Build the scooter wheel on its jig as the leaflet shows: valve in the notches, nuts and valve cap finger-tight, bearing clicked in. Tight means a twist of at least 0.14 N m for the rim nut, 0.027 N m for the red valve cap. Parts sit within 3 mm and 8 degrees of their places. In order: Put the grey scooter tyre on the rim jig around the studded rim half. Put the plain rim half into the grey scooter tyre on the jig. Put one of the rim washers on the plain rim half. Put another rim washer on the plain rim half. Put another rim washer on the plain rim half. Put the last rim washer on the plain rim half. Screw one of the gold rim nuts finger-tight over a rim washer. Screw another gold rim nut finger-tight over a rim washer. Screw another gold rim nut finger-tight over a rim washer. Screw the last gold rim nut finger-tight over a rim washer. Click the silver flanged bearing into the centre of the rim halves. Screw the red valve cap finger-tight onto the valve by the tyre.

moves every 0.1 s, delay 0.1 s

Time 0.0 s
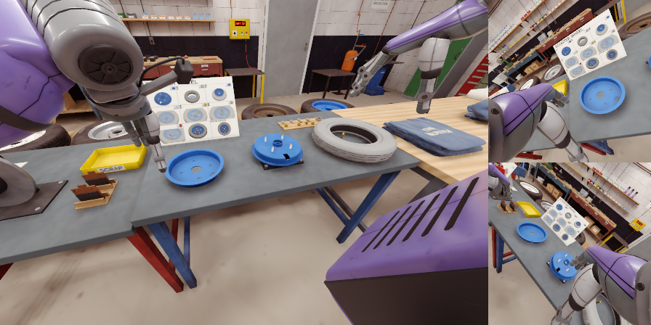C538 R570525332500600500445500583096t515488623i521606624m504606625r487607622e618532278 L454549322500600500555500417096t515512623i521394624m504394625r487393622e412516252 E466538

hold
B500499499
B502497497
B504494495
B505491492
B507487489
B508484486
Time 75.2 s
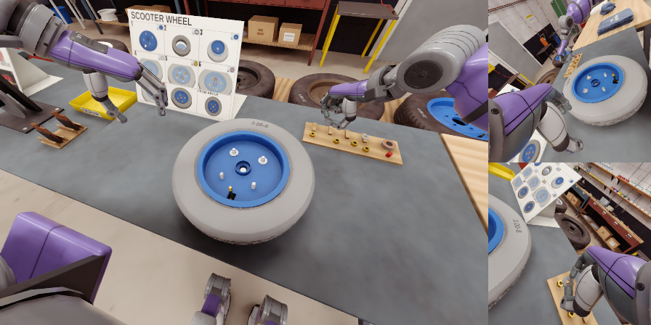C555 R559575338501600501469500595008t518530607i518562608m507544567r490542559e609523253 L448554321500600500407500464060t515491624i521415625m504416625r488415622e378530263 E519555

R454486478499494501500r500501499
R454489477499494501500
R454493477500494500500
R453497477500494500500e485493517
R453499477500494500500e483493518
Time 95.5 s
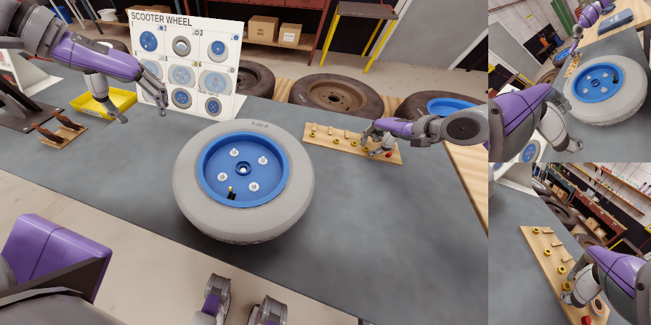C555 R599598334499600505482495598013t515527624i515566625m507543574r490541566e617534237 L448554321500600500407500464060t515491624i521415625m504416625r488415622e378530263 E519555

hold
Rt500505500i500496500
hold
hold
Rt500505500i500496500
Rt500505500i500496500
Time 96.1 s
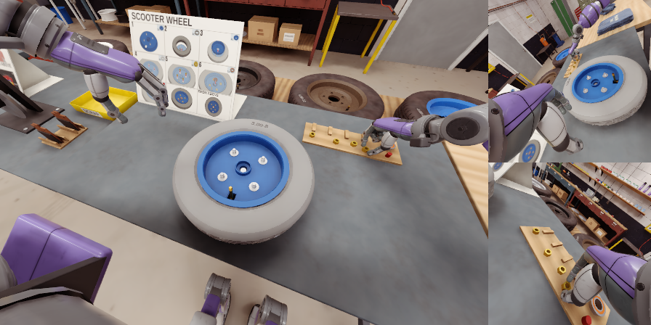C555 R599598334499600505482495598009t515529624i515562625m507543574r490541566e617534237 L448554321500600500407500464060t515491624i521415625m504416625r488415622e378530263 E519555

Ri500496500
Rt501502500i500499500
Rt501506498i501496498
Rt501510497i501492497m500500497r500500497
Rt502513496i502489497
R500499500m500500497r500500497
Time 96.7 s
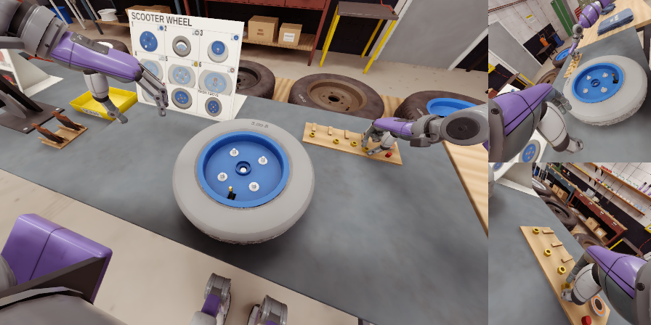C555 R599598334499600505482495598005t515531624i516559625m507544573r490541565e617534237 L448554321500600500407500464060t515491624i521415625m504416625r488415622e378530263 E519555

R500494500t501512497m500500497r500500497
R500484500i501490496m500500497e502490498
R499473500m500500497r500500497
R490469498499495500500
R474471494499486500500m500500497r500501497
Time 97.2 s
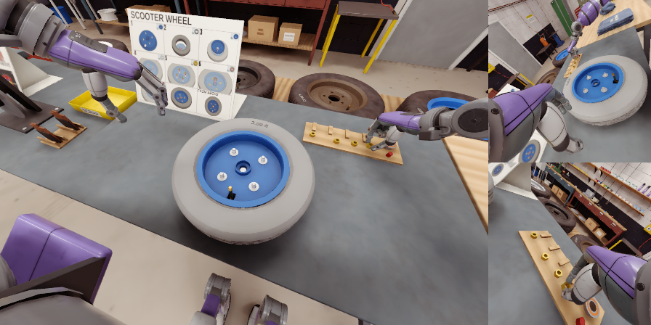C555 R598591334499600505482495598004t515532624i516559625m507544568r490541561e618530236 L448554320500600500407500464060t515491624i521415625m504416625r488415622e378530263 E519555

R461477491500479500500
R455483490500475500500
R452485490500474500500m500500497r500501498
R452486489500474500500e495496512
R452486489499473500500e493495516
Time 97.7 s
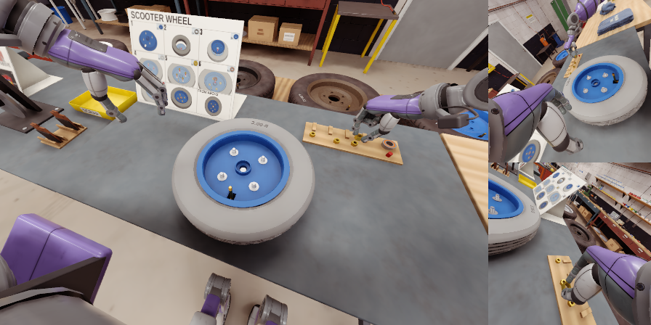C555 R578579329498600504447496585004t515532624i516559625m507544565r490542557e617528238 L448554321500600500407500464060t515491624i521415625m504416625r488415622e378530263 E519555

R451485489499473501500m500501499r500501499e491496520
R451485489499473501500
R450485489500473500500
R450488489500473500500
R450492489499473501500
